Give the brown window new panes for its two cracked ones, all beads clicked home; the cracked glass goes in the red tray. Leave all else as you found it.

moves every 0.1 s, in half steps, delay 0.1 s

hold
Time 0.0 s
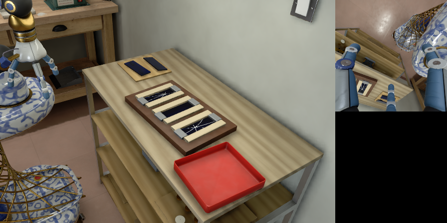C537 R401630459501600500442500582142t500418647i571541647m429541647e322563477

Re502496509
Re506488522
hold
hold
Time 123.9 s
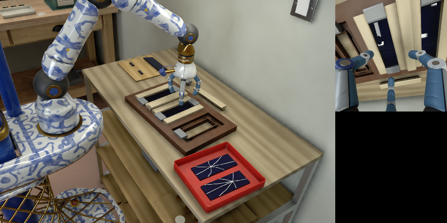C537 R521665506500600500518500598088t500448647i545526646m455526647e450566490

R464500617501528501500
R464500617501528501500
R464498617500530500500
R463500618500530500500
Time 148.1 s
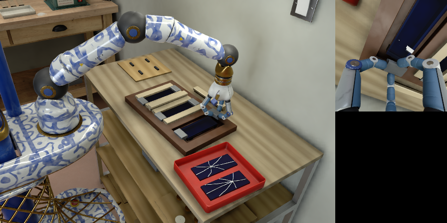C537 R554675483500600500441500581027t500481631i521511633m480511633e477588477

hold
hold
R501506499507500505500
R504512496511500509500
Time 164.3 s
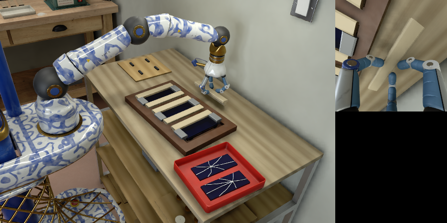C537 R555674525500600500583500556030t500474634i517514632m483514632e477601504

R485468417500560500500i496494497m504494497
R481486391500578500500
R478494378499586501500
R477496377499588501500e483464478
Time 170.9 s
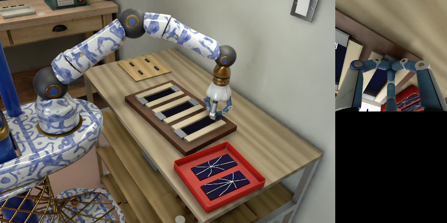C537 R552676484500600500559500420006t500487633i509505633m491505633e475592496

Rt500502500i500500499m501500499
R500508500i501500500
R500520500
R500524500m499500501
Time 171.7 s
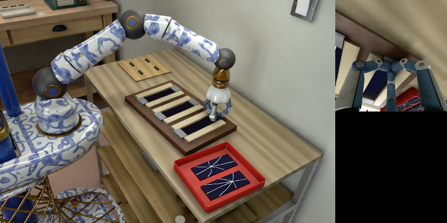C537 R553679484501600500559500420003t500491631i508505631m492505631e476593496

R496490501t500508495i489494492m511493492e494496505
R475476496t500509495i488493491m512493491e480474510
R453468489t500498503i503502503m498502503
R430478484m497502503
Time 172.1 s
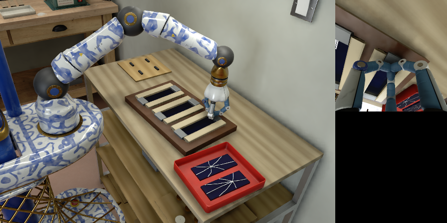C537 R549676483500600500559500420000t500493630i506503630m494503630e474591497

R416494481
R422508484i501501501
R440518486
R466522492
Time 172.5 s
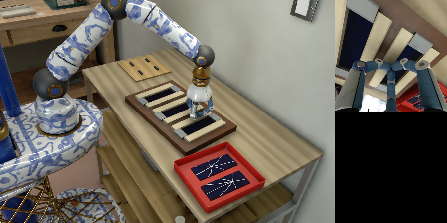C537 R533676480501600500560500420003t500491633i509505632m491505633e462578498

R489524496
R500524500
R500524500
R500524500t500499501
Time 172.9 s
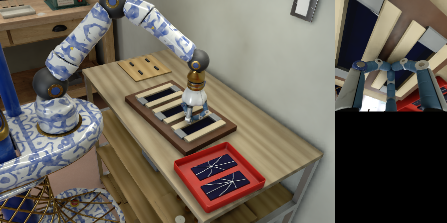C537 R530679479501600500560500420003t500491631i508505631m491505631e461577498

R500520500m500500501
R501506501t500502499i496498498m504498498
R499490499t500506496i491495494m509495494
R488476481t500510494i487493490m513493490
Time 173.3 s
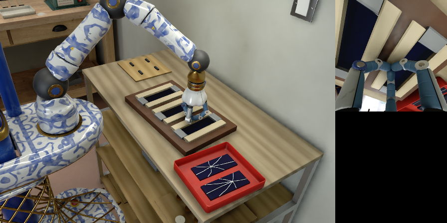C537 R530679479500600500560500420001t500491631i507504630m493504630e461577498

R476468457t500498502i502501502m499502502
R466478434
R459494424
R462510432i501501501m499501501
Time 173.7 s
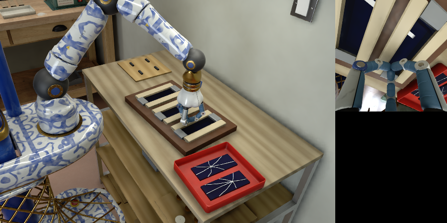C537 R524674468500600500560500420002t500491632i508504632m492504632e458572493

R472520447500500500500
R485524471
R494524490
R499522499
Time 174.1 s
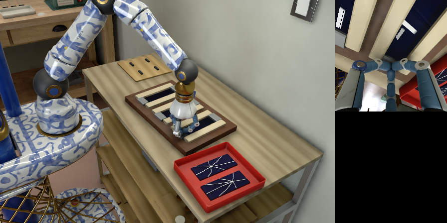C537 R518678459500600500560500420004t500490632i509505632m492505632e457570488

R500522503
R500522503
R500518503t500501500i497499499m503499499
R501504501t500506497i491495495m509495495
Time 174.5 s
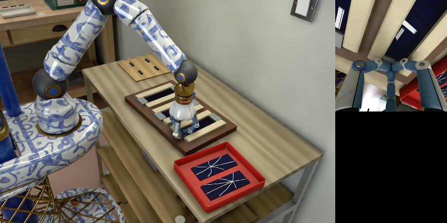C537 R518679459501600500560500420003t500490631i509505631m492505630e458571488

R504488502t500511494i486492489m514492489
R524474506t500511492i485492487m515491487
R546468513t500497503i502502503m497501503
R571482517e537534512
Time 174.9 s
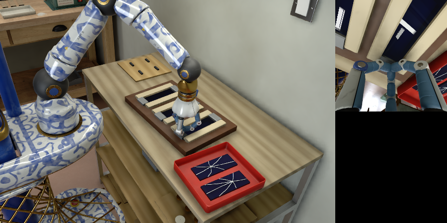C537 R521676459500600500559500420000t500493630i506503629m494504630e458571488

R587498520e553550512
R577512518i501501501m499501501
R557522513
R532524506
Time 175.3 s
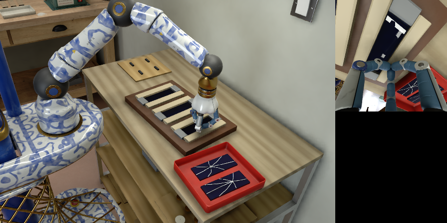C537 R538676463499600500560500420003t500490633i508505632m492505633e468580490

R510524502
R500522500
R500526500
R500526500
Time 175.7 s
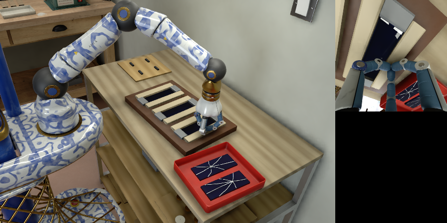C537 R541679464500600500560500420003t500490631i508505631m492505631e471584490

R500520500t500499501m500500501
R500508500t500503499i495497498m505497498
R500492500t500507496i490494493m510494493
R500478500t500510493i486492489m513492489
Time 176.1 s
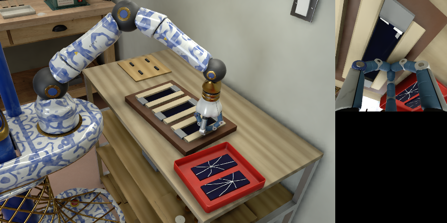C537 R541679464500600500560500420001t500491631i507504631m493504631e471584490

R499468501t500498502i502501502m498502502
R499478501
Rt500498502
hold
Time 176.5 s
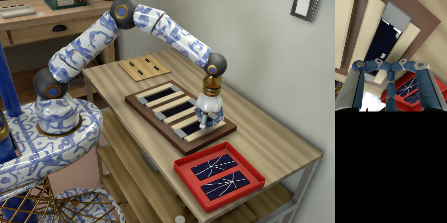C537 R541674464500600500559500420002t500490632i508504632m492504632e470582490

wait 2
R490482501t500494500i506503500m495503500
R479460503t500489500i510506500m490506500
R466440506t500484502i514508501m486508501
R460430506t500483502i516509501m484509501
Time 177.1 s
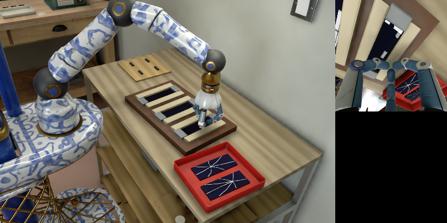C537 R540671464500600500560500420009t500487632i511506632m489506632e467579490

R456426507t500488501i512507501m488507502
R458426507
R466440506
R476458503
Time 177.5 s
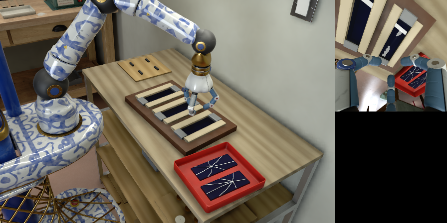C537 R530654466501600500560500420048t500468634i528516633m472516634e455569489

R489478502
hold
R500500500
hold
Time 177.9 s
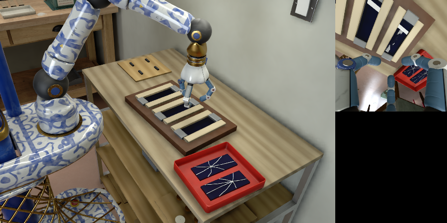C537 R527648467500600500559500420050t500467634i529516634m471516634e451566489

hold
hold
hold
hold
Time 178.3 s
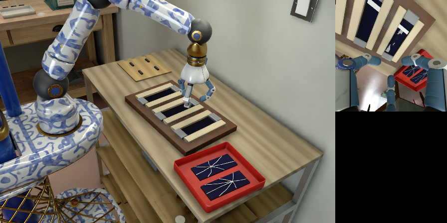C537 R526648467500600500559500420050t500467634i529516634m471516634e451566489

hold
hold
hold
hold
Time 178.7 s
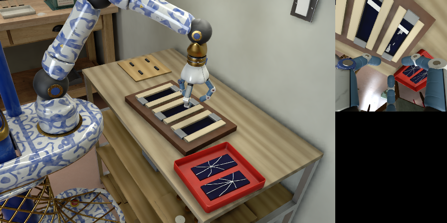C537 R526648467500600500559500420050t500467634i529516634m471516634e451566489

done
